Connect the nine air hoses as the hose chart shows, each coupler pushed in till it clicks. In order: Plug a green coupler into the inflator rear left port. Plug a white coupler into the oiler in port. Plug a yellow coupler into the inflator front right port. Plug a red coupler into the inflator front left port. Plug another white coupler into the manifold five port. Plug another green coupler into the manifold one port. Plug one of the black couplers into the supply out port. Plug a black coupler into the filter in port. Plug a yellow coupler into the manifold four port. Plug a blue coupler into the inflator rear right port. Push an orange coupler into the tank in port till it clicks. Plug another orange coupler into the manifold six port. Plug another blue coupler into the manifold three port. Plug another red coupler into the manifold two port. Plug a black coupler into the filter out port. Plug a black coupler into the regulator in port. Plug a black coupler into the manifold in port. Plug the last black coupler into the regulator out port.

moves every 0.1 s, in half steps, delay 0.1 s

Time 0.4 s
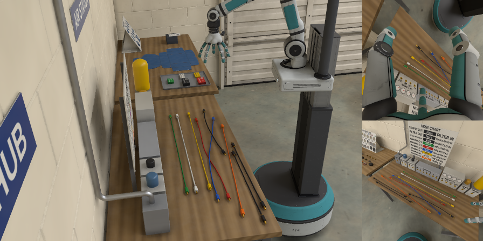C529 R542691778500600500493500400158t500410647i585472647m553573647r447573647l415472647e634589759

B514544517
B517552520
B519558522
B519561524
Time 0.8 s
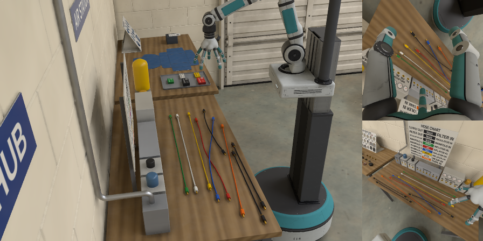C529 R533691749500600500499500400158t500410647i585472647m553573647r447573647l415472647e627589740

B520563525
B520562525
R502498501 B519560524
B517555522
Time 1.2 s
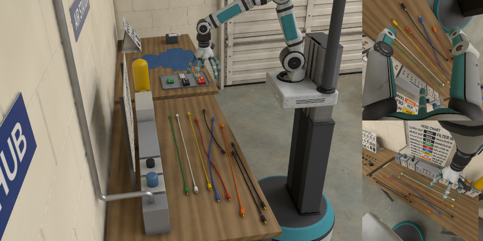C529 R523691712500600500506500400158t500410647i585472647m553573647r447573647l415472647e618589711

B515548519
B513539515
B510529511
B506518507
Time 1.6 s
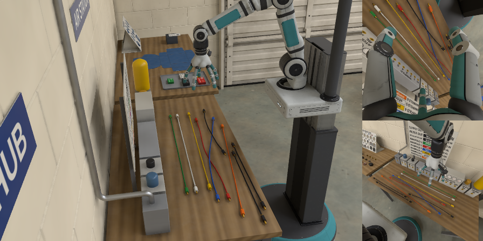C529 R519691686500600500511500401158t500410647i585472647m553573647r447573647l415472647e613589687

hold
hold
hold
hold
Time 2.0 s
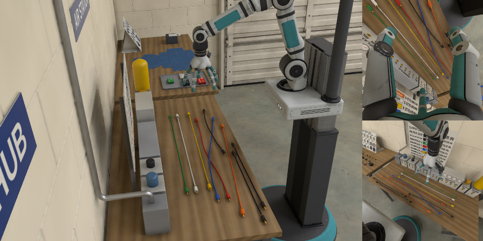C529 R518691683500600500512500401158t500410647i585472647m553573647r447573647l415472647e612589682

hold
hold
hold
hold
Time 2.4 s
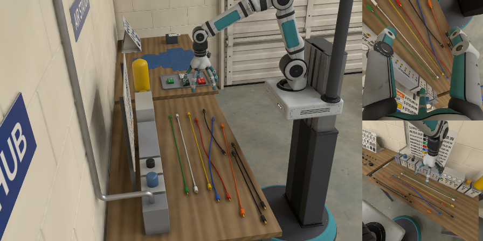C529 R518691682500600500512500401158t500410647i585472647m553573647r447573647l415472647e612589682

E497500
E480501
E449502
E415503
E387503
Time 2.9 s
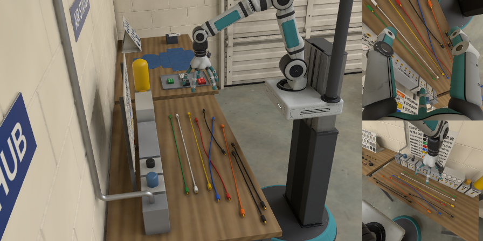C529 R518691682500600500512500401158t500410647i585472647m553573647r447573647l415472647e612589682

E374503
E378503
E400503
E435502
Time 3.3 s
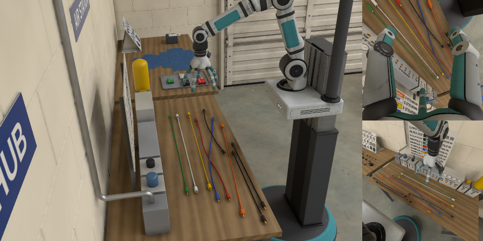C529 R518691682500600500512500401158t500410647i585472647m553573647r447573647l415472647e612589682

hold
hold
hold
hold
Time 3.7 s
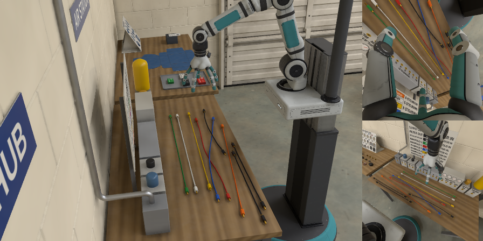C529 R518691682500600500512500401158t500410647i585472647m553573647r447573647l415472647e612589682

hold
hold
R494514512t500501500i499500500m499499500r501499500l501500500
R487530525500502498500t500504500i496501500m497496500r503496500l504501500
R478548538t500508500i493502500m496494500r504494500l507502500
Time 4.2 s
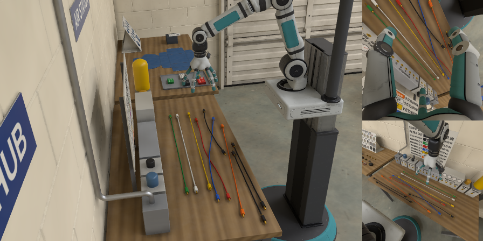C529 R517693683500600500512500401158t500411647i585472647m552572647r448572647l415472647e611589682

R471558546500502498500t500510500i491503500m495492500r505492500l509503500
R467570553500500498500t500510500i490503500m494492500r506492500l510503500
R466576557500500498500t500508500i490504500m494492500r506492500l510504500
R464578559t500506500i490504500m494492500r506492500l510504500
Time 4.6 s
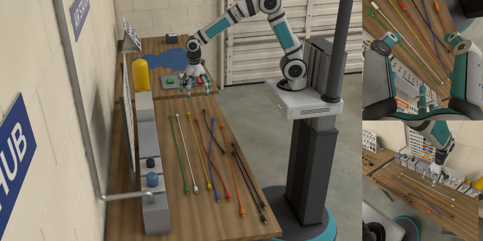C529 R510707693503600500511499401138t500423647i573476647m545562647r455562647l427476647e599594685

R464578559t500505500i490504500m494491500r506491500l510504500
R464578559t500506500i490503500m494491500r506491500l510503500
R464578559501500504500t500506500i490503500m494491500r506491500l510503500
R469570552501498506500t500508500i489503500m493491500r507491500l511503500
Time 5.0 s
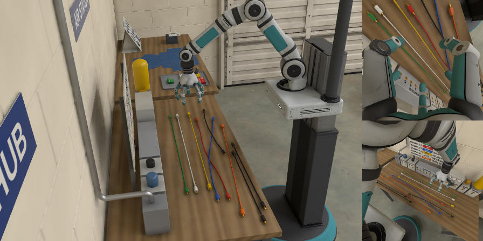C529 R502724706503600499511499401116t500430647i561480647m538552647r462552647l439480647e584602691

R475556543t500508500i489503500m493491500r507491500l511503500
R480540531501498504500t500509500i489503500m493491500r507491500l511503500
R487530524t500509500i489504500m493491500r507491500l511504500
R491518516t500508500i489504500m493491500r507491500l511504500
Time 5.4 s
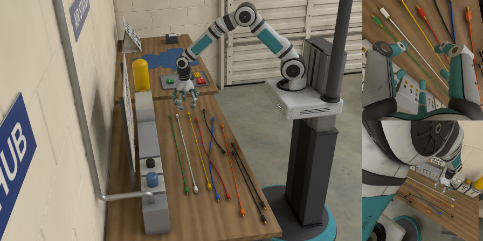C529 R497736714501600499512499401092t500441647i549484647m530542647r470542647l451484647e575610696

R496510509t500509500i489504500m493490500r507490500l511504500
R499502504500500502500t500510500i489504500m493490500r507490500l511504500
Rt500511500i489504500m493490500r507490500l511504500
Rt500511499i494502499m496495499r504495499l506502499
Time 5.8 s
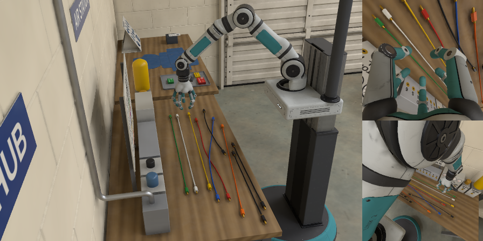C529 R495738716500600500513500401066t500452647i536488647m522530647r478530647l464489647e573612697

Rt500511499i494502499m497495499r504495499l506502499
Rt500511500
Rt500502500i496501499m497496499r503496499l504501499
Rt500511495i482506492m488485492r511485492l518506492
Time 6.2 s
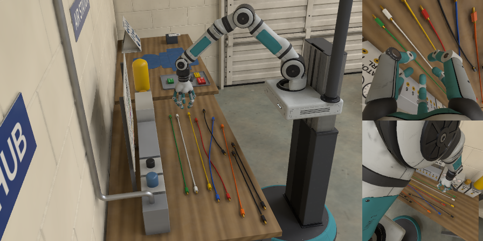C529 R495738716500600500513500401047t500466647i529491646m518525646r482525646l471491646e573612697

Rt500502500i500500501m500500501r500500501l500500501
R504498499t500501500i500500501m500500501r500500501l500500501
Rt500508498i491503496m495493496r505493496l509503496
R504496501t500501501i505498501m503504501r497504501l496498501
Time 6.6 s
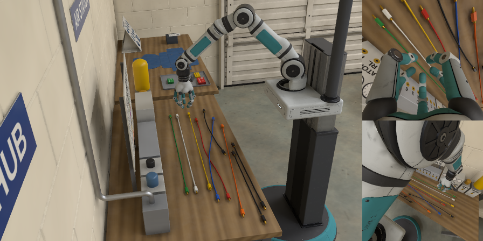C529 R496738716500600500513500401038t500469646i524492645m515520645r485520645l476492645e573612697

Ri506498502l494498502
hold
R502500500m503504502r497504502
R495502507
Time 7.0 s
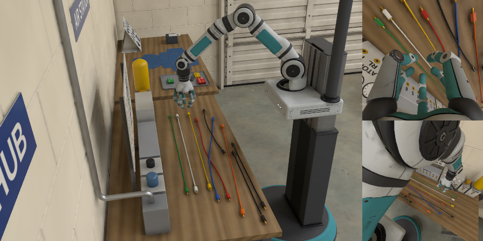C529 R496738716500600500513500401042t500470646i527491646m517523646r483523646l473491646e574612697

R486508522502502500500
R476516540504502501500
R467522555506500501500
R459528565506500501500
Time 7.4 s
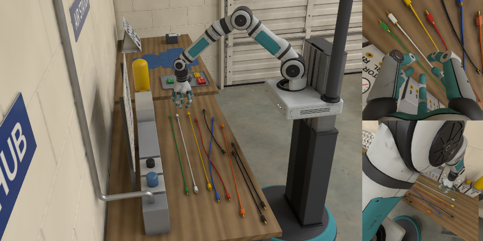C529 R492741722500600502512502401044t500470647i528491646m518524647r483524647l472491646e571615699

R453532572509500502500
R450534577509500502500
R450536577509500504500
R455538572511500504500
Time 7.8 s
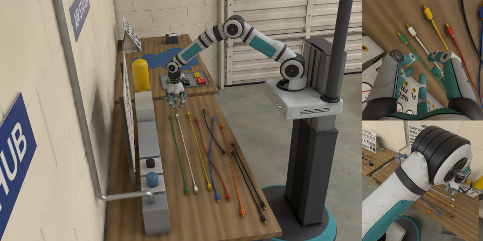C529 R481748738500600507512507401044t500470647i528491646m518524647r483524647l472491646e563627706

R462538558509498502500
R474536541507498503500
R487532524
R494524510
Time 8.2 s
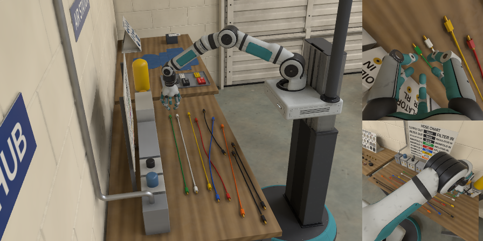C529 R474755749499599512513512401044t500470647i528491646m518524647r483524647l472491646e557641711

R498516502
R502508500
hold
hold
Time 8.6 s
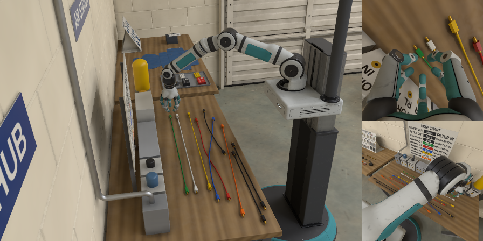C529 R473760750498599513513513402044t500470647i528491646m518524647r483524647l472491646e556645712

hold
R500514502
R497528505500498500500
R497536507
R495534507500498500500
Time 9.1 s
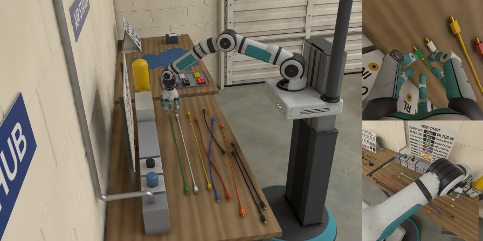C529 R473763751498599512513513402044t500470647i528491646m518524647r483524647l472491646e555647712

R497534507500498500500
R497534507
R499532504500498502500
R502532502
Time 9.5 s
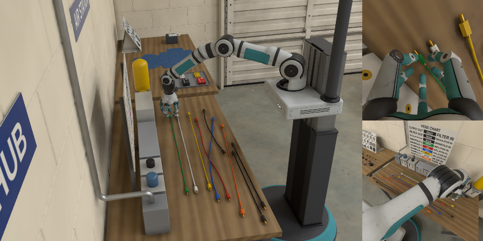C529 R472771752499599512514512402044t500470647i528491646m518524647r483524647l472491646e554655713

R502522500
R502512500t500502500i499500500m499498500r501498500l501500500
R503506497t500501500i495501500m497496500r503496500l505501500
Rt500501500m497496500r503496500
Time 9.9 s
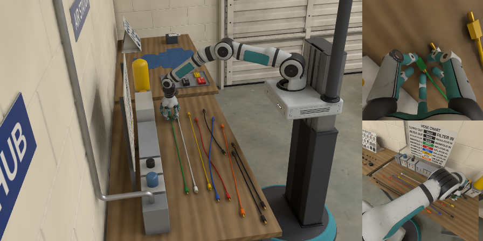C529 R471776753498599513515513402044t500470647i528491646m518524647r483524647l472491646e553658714

Rt500499500i495502500m497496500r503496500l505502500
Rt500503499i498501499m498498499r502498499l502501499
R503504497t500506498i495502497m496495497r504495497l505502497
Rt500509497i492502495m495493495r505493495l508503495
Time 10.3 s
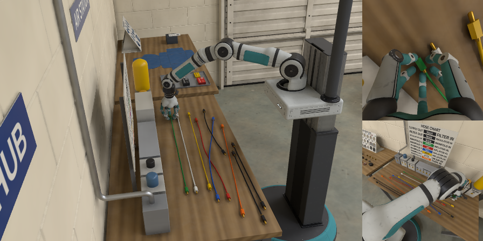C529 R471776753498599513515513402037t500469646i523493646m514520647r486519647l477492646e553658714

hold
Rt500506498i495502498m497496498r503496498
Rl502500500
R505502497502500500500
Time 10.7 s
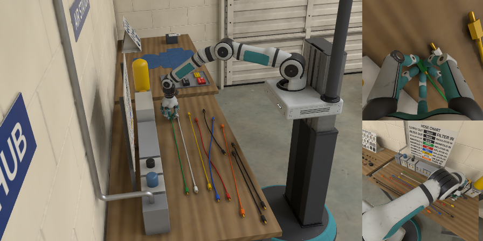C529 R471776753498599513515513402026t500474645i516494642m511515643r489515643l484495642e553658714

R505498495521502501500t500506498l501500500
R506492490542502505500m497496498r503496498
R505488487551500509500
R503488485549498509500
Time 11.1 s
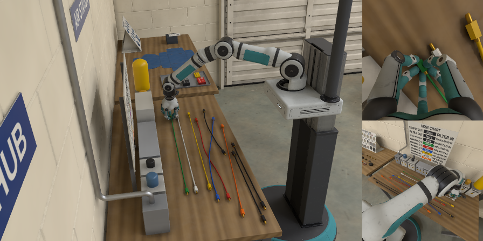C529 R472776753497596528514528405026t500475645i515496642m511515644r489515644l485495642e552655709

R501490487543500507500
R500494492534500506500t500503500i499500500l502501500
R501496496519500504500m498498499r502498499
Rt500502500i498500500
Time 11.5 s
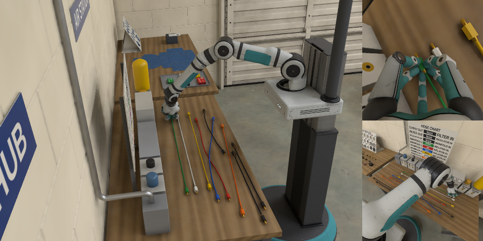C529 R472774752491582556512557418018t500480643i514496642m510512643r490512643l486495642e550653701

R502498502502500500500t500502500i498501500m497497499r503497499l502501500
Ri497501500
R502498500t500502499m496497498l503501499
Rt500502499i497501499m496497498r504497498
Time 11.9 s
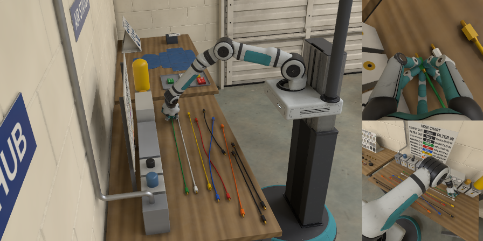C529 R472774752491581559512559420016t500481644i513496642m510512643r490512643l487496643e550653700

Rt500502499l503501499
R502496500t500509496i488504493m490489492r510489492l512504493
R502494500t500518489i476508481m483479480r517479480l524508481
R502488500t500522485i470510474m480474473r521474473l530510474
